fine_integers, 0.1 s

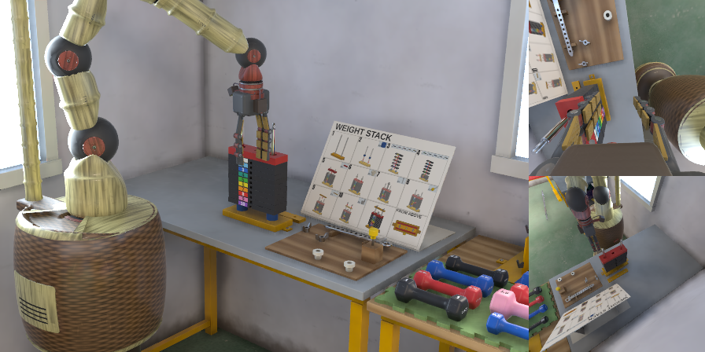R 358 -260 959, 1 0 -100, -98 20 -1, 68. Base. Camera -1257 -1561 1562, 75 58 -30, 62 -79 1
35843,-25989,95866,-19859,24219,-134,6753,0,0,0

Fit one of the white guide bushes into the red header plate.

34950,-32556,93101,-18622,25304,-119,6753,-9,2,-2
